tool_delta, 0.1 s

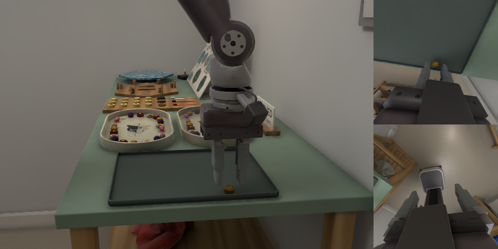R -295 70 246, 0 100 0, -45 0 -89, 94. L 72 265 589, 1 100 0, 99 -1 11, 29. Base. Camera 304, 0 28 96, 100 1 0

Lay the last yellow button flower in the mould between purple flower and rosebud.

R500500500500500500500 L501500500
